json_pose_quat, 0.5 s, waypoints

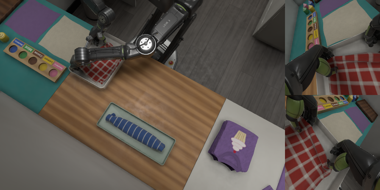R 421 -72 838, -2 23 -97, 56 -80 -20, 33, tips 15 23 124, 21 70 126, 4 72 125, -13 71 121, -27 73 109. L 574 -31 839, -19 14 -97, -42 89 21, 33, tips 15 -23 124, 21 -71 125, 4 -70 125, -13 -71 122, -28 -73 109. Base. Camera 699 514 1820, -22 -18 -96, -70 71 3
{"right": {"position": [0.421, -0.072, 0.838], "rotation": [0.114, -0.949, -0.292, -0.024], "gripper": 0.033, "thumb": [0.015, 0.023, 0.124], "index": [0.021, 0.070, 0.126], "middle": [0.004, 0.072, 0.125], "ring": [-0.013, 0.071, 0.121], "little": [-0.027, 0.073, 0.109]}, "left": {"position": [0.574, -0.031, 0.839], "rotation": [0.078, 0.223, -0.968, -0.089], "gripper": 0.033, "thumb": [0.015, -0.023, 0.124], "index": [0.021, -0.071, 0.125], "middle": [0.004, -0.070, 0.125], "ring": [-0.013, -0.071, 0.122], "little": [-0.028, -0.073, 0.109]}, "base": [0.000, 0.000, 0.000]}

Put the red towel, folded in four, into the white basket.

{"right": {"position": [0.420, -0.066, 0.857], "rotation": [0.115, -0.949, -0.292, -0.025], "index": [0.021, 0.071, 0.126], "middle": [0.004, 0.071, 0.126], "little": [-0.028, 0.072, 0.110]}, "left": {"position": [0.572, -0.025, 0.859], "middle": [0.004, -0.071, 0.125], "ring": [-0.012, -0.071, 0.121], "little": [-0.027, -0.072, 0.110]}}
